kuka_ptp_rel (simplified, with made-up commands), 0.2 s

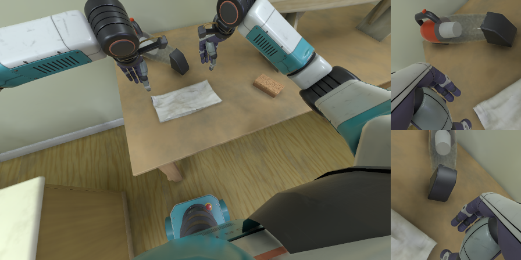R joints 53 42 -39 108 46 -90 33, 563 -189 102, -12 -2 -99, 98 16 -13, 41, tips 15 19 121, 21 75 123, 4 75 123, -13 76 120, -27 77 107. L joints 86 33 -86 113 51 -91 88, 523 51 102, -12 -2 -99, -98 -16 12, 40, tips 15 -20 122, 21 -75 123, 4 -75 123, -13 -75 119, -28 -77 107. Torso joints 319. Camera 127 -17 445, 44 -12 -89, -27 -96 0

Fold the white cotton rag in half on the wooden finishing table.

R: PTP_REL {A1 0.50, A2 1.44, A3 1.56, A4 1.93, A5 1.03, A6 -0.30, A7 0.11}
R: GRIP(41.0)
L: PTP_REL {A1 1.44, A2 1.09, A3 1.18, A4 2.21, A5 0.57, A6 -1.86, A7 0.04}
L: GRIP(39.8)
